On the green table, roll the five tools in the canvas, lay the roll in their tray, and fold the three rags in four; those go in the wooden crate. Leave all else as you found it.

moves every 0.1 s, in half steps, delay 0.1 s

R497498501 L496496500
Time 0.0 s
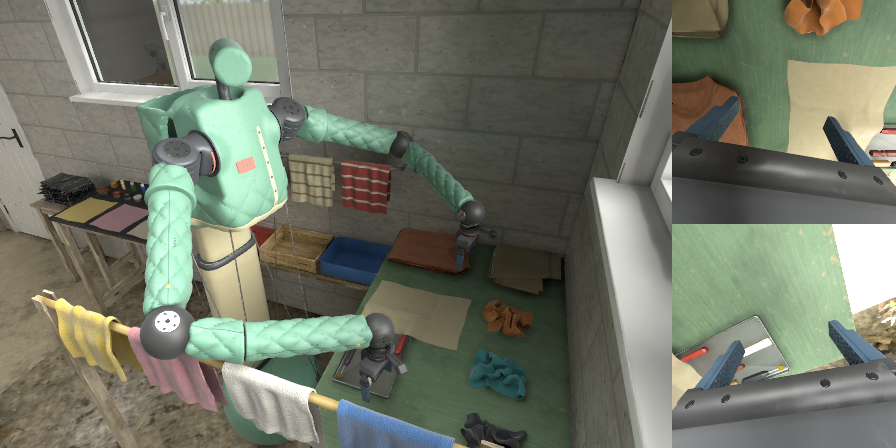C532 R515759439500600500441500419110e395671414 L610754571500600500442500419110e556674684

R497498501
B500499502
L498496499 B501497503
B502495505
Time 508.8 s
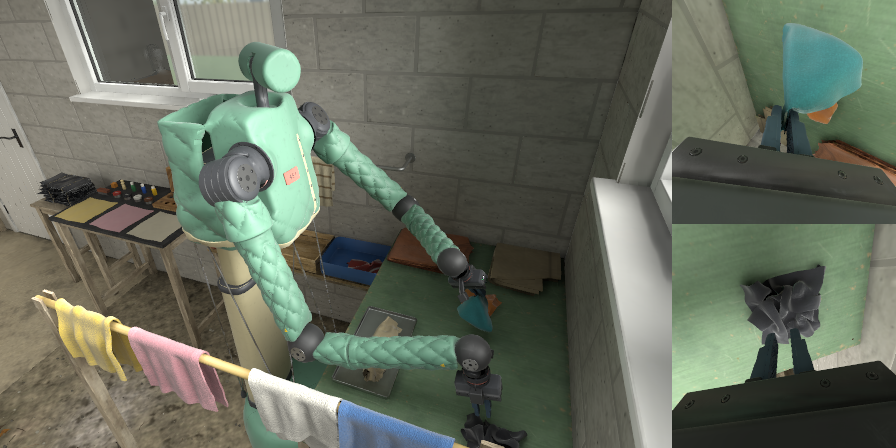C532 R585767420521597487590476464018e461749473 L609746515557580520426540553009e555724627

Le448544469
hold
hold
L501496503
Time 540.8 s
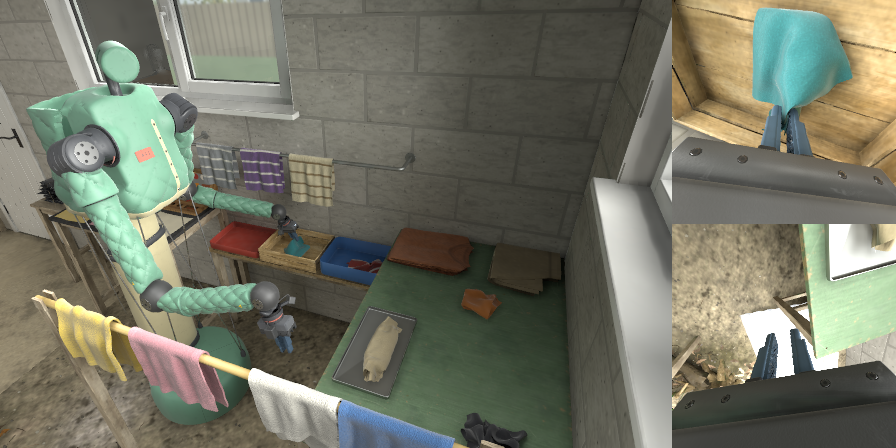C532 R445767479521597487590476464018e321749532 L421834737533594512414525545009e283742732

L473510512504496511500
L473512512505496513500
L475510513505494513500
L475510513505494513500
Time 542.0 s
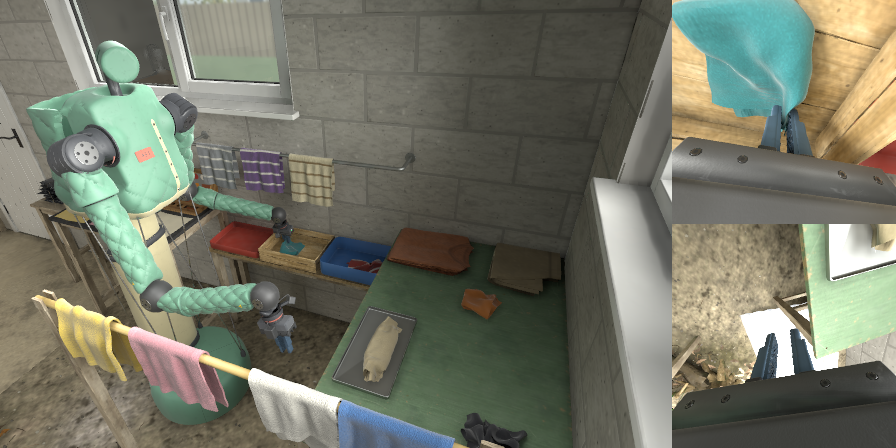C532 R445767479521597487590476464018e321749532 L407841745509597522408500538009e284742732

hold
L498496499500498500526
hold
L498496499500500500500
hold
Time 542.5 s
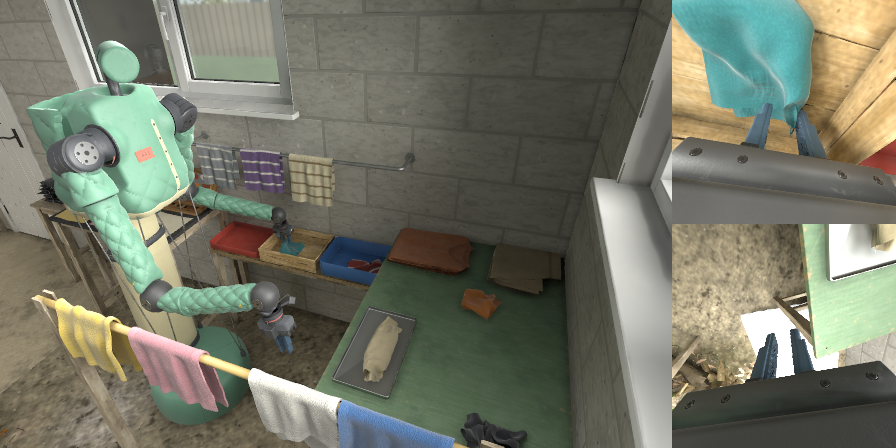C532 R445767479521597487590476464018e321749532 L407841745509597522407500538035e284743732

hold
L497496501
L496496500
L496494500
L493494501
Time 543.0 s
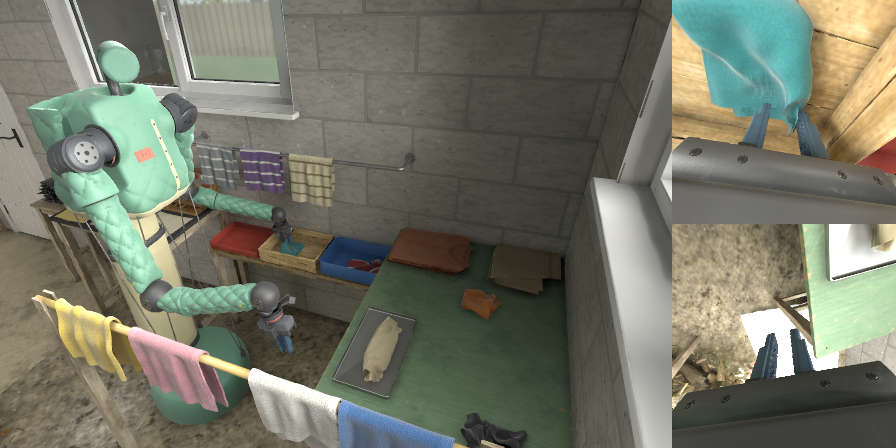C532 R445767479521597487590476464018e321749532 L407841745509597522407500538035e283742732

L490488502504500502500
L488482503506500502500
L486474503506498502500
L483470504506498502500
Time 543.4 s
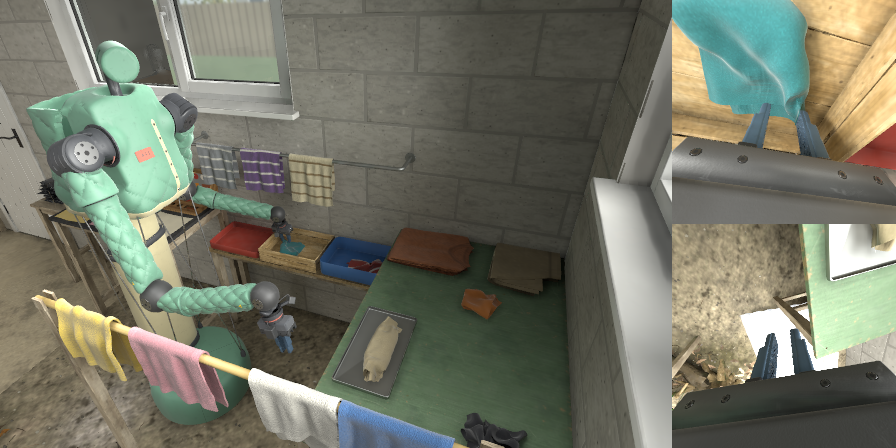C532 R445767479521597487590476464018e321749532 L405838746508597525407498538035e282741733

L484466502506498501500e489496495
L487466501508500501500e490498493
L489466495510500498500
L492468492511500494500
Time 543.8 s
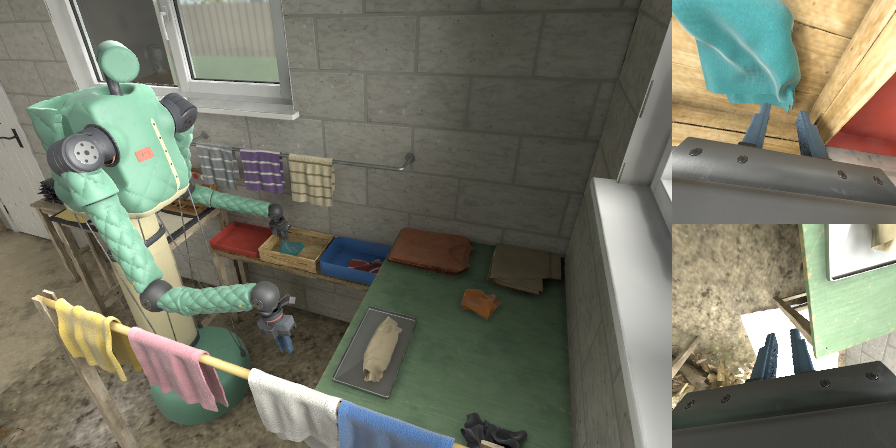C532 R445767479521597487590476464018e321749532 L402833746507596528407496537035e279740732

L492466488510502491500
L489466484510502491500
L488466482512502492500
L488468477512500492500
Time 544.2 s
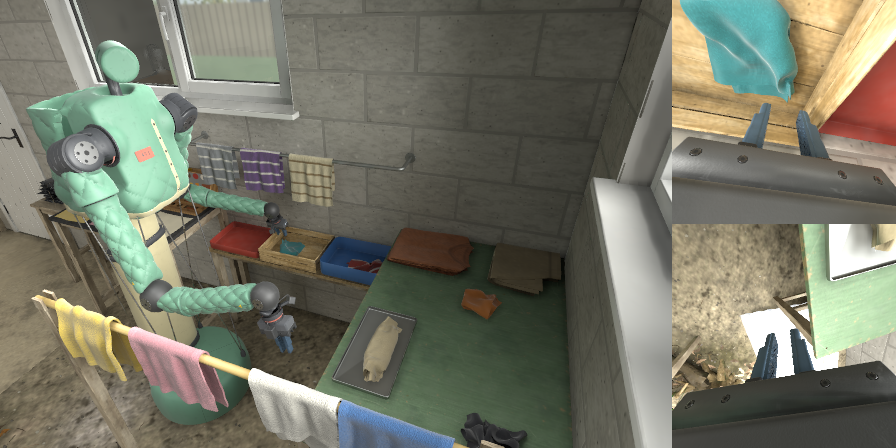C532 R445767479521597487590476464018e321749532 L401826744512593535407498537035e274739731

L489468476510500491500
L489470476510502491500
L490470474510504491500e477500477
L488472471511504490500
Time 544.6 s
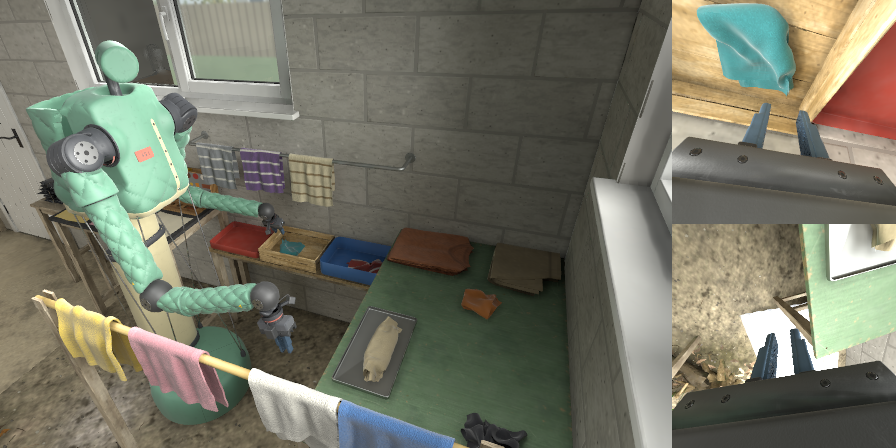C532 R445767479521597487590476464018e321749532 L399820739517589543407500538035e268738728

L488472467511504490500
L488472462512504488500
L489472460510504487500
L486474457509504489500
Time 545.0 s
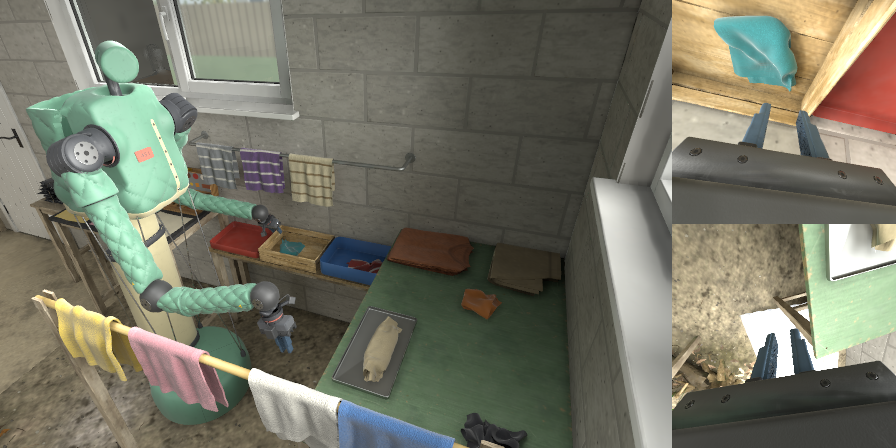C532 R445767479521597487590476464018e321749532 L397814732526583549409505541035e260737721

L486474457511506490500
L486474451511506490500
L485476450509504489500e474500458
L486478452509504489500
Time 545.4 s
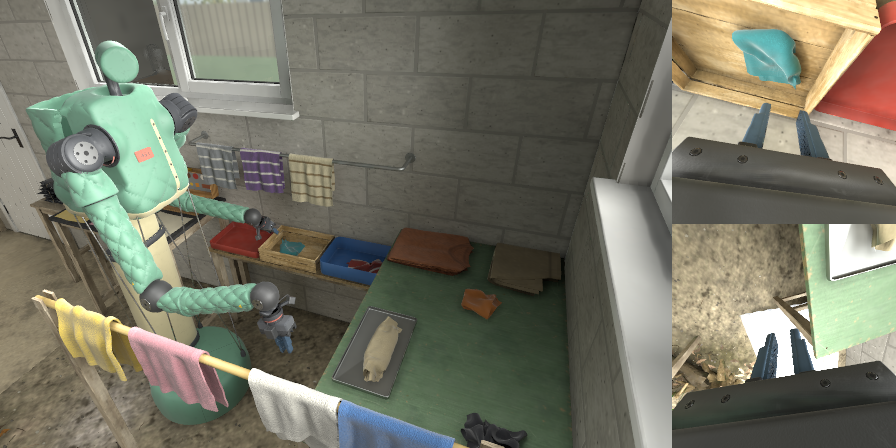C532 R445767479521597487590476464018e321749532 L394810724533578553411508544035e256736718

L490486472
L496494489
hold
hold
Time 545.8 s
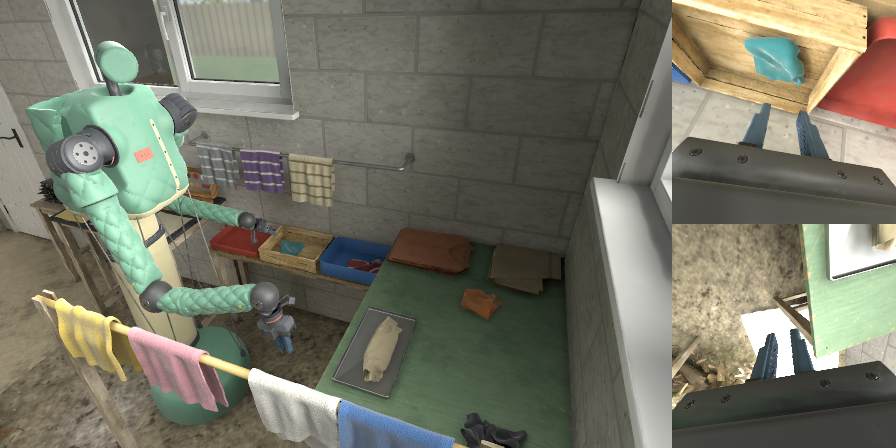C532 R445767479521597487590476464018e322749532 L392807717538574556412510546035e252735712

hold
hold
hold
L499500502
hold
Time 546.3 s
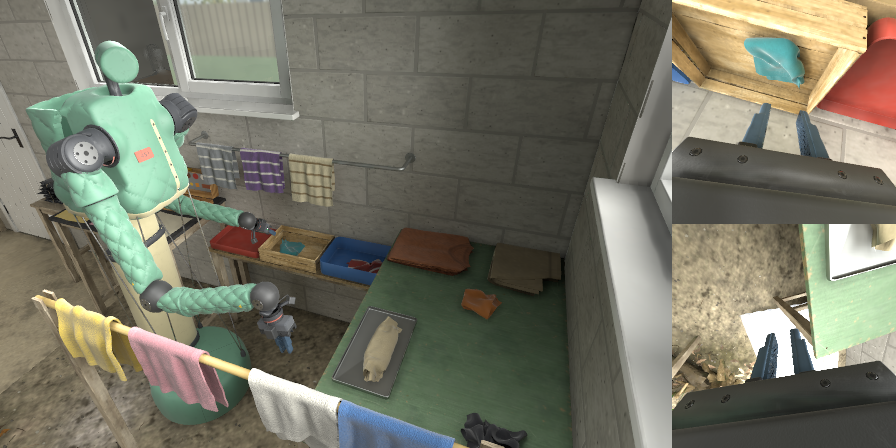C532 R445767479521597487590476464018e322749532 L392807717538574556412510546035e252735712

hold
L497498501498498499511
L502502501493488497500
L509508499485478494500
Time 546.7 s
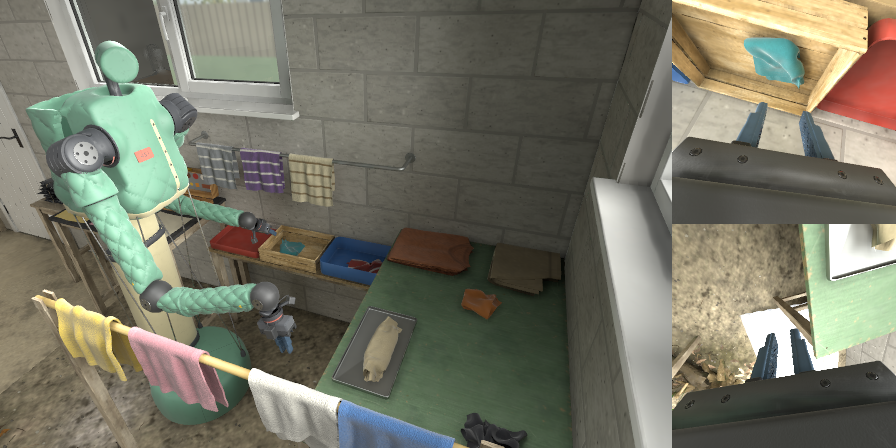C532 R445767479521597487590476464018e322749532 L392807717537574556411511545046e252735712

L512512497479474493500
L513510499479474493500
L512510498479472493500
L513512501480472491500
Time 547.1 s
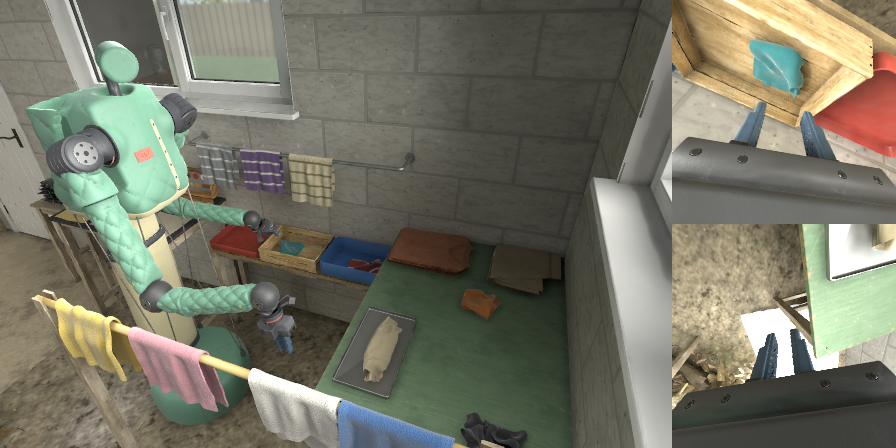C532 R445767479521597487590476464018e322749532 L396810717530581551405521522046e256740702

L512514498480474491500
L513514499480474491500
L513514501479472493500
L513514501479472493500e529516484
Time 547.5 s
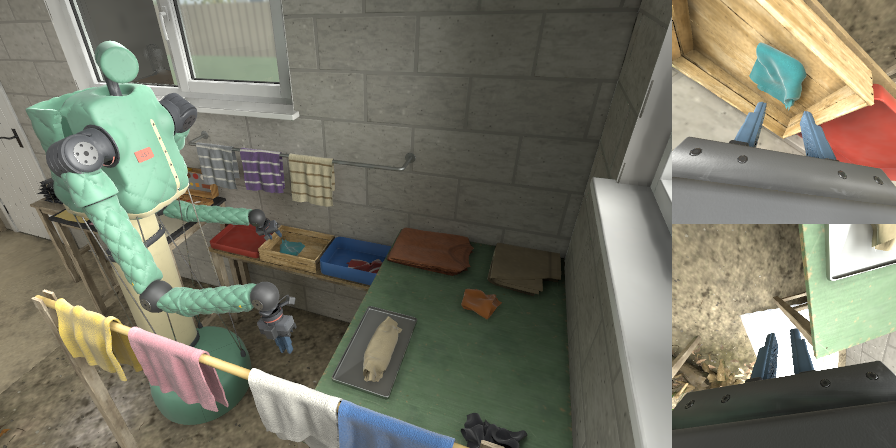C532 R445767479521597487590476464018e321749532 L398813717527586545404528503046e259743697

L515514500479474493500e528512510
L514514502479472493500e529512504
L514516502477472492500e529516484
L515516500479474493500e527514494
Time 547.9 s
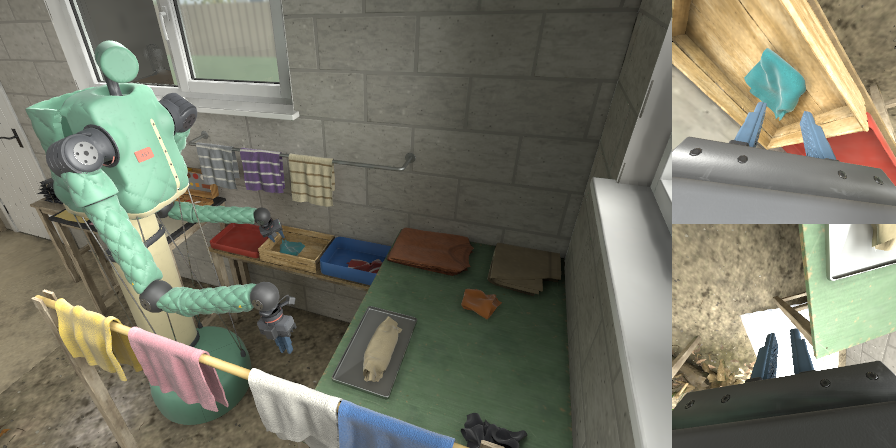C532 R445767479521597487590476464018e321749532 L401817717523591536407531479046e264746695

L514516502482472497500e531512513
L514514504485472500500e537516505
L512516503486474503500
L512518503486474503500
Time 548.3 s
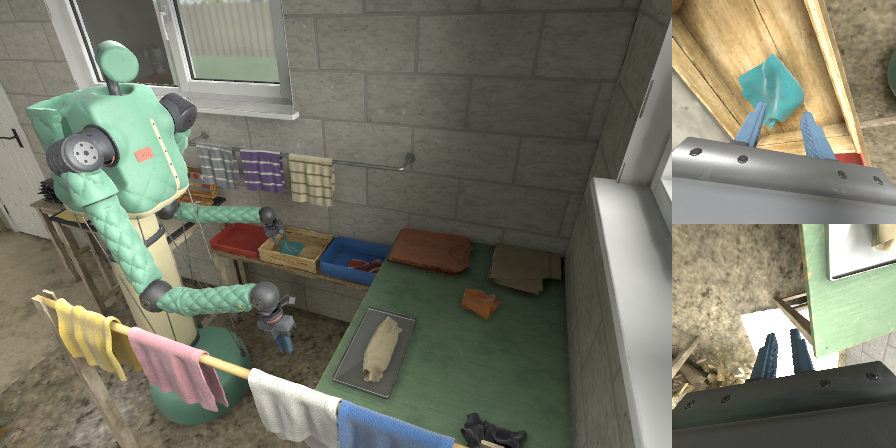C532 R445767479521597487590476464018e321749532 L405821717518594528414529457046e270748695

L514518504486474503500
L513520501486474503500e542516494
L514520504486474503500e540512517
L513520506486472503500e541512511
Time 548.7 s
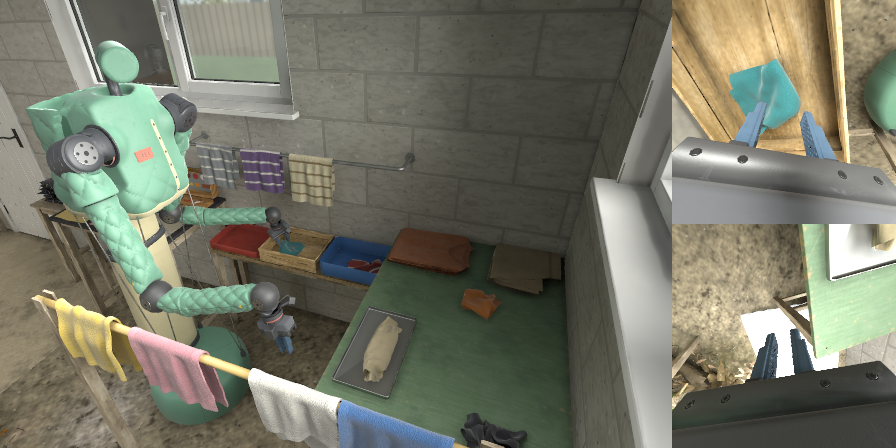C532 R445767479521597487590476464018e321749532 L408825718511597521423522440046e277752691

L515520506485472504500e546516489
L515520504485474504500
L515522504486474503500
L513520506488476503500
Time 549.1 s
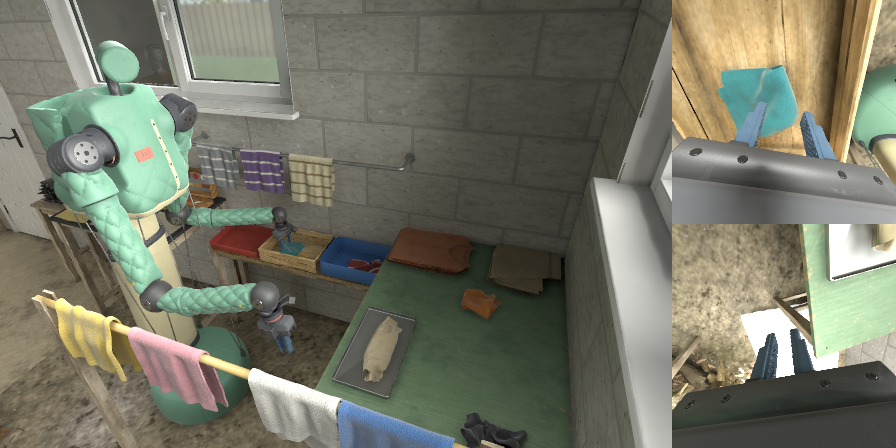C532 R445767479521597487590476464018e321749532 L411831719505599511438512422046e287755689

L508510501493484501500
hold
L498498499
hold
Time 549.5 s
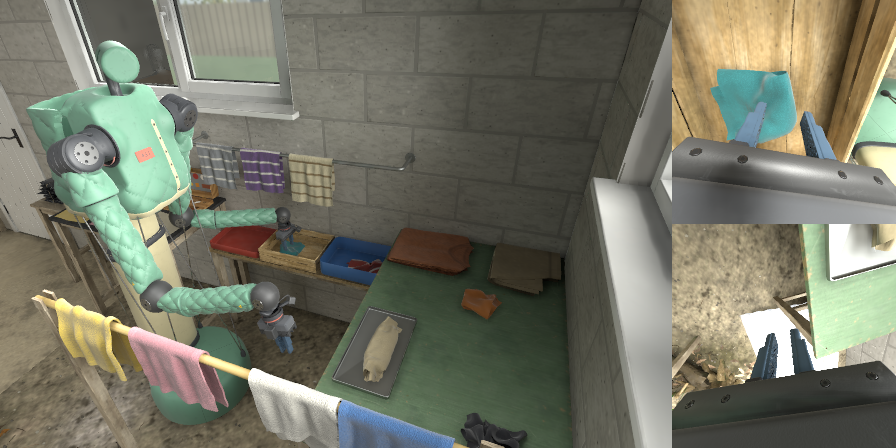C532 R445767479521597487590476464018e321749532 L413832719503600508444509418046e290756687

L497500501
L497516503497500501500
L493534506495500502500
L493538506492500503500
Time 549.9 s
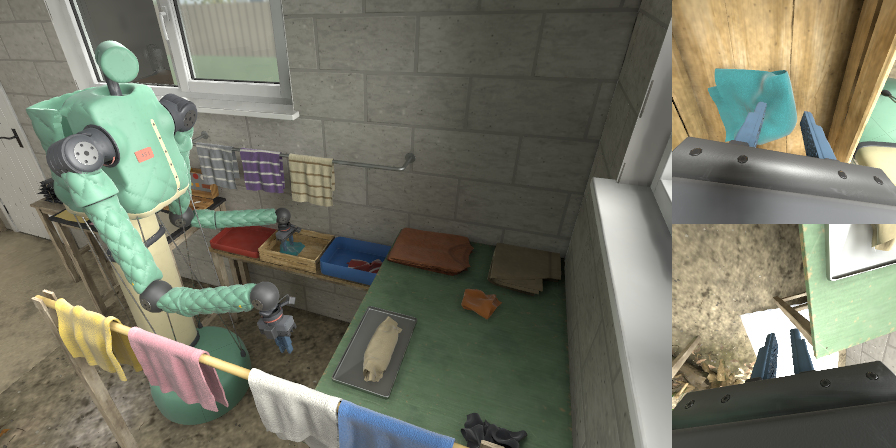C532 R445767479521597487590476464018e321749532 L412836720502600506444507418046e290756688

L493532506493500501500
L495526502
L496520500
L498516499500500500500
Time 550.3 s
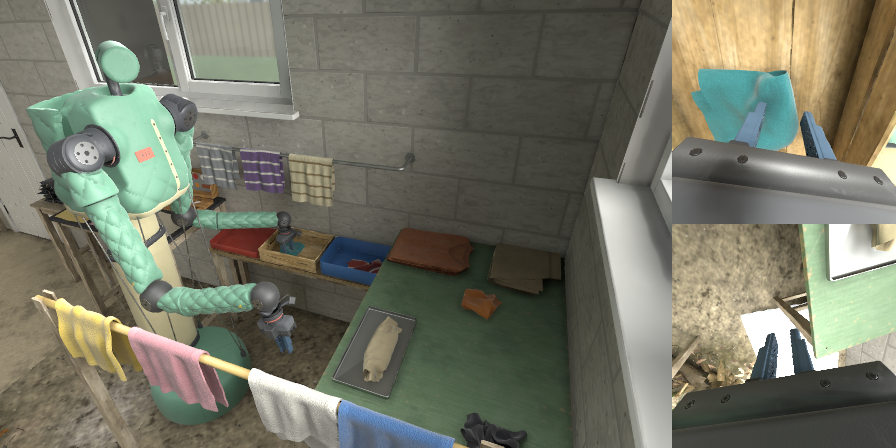C532 R445767479521597487590476464018e321749532 L411843720502600503444504417046e292756689

L500512500e514504493
L500510500
L498506499
hold
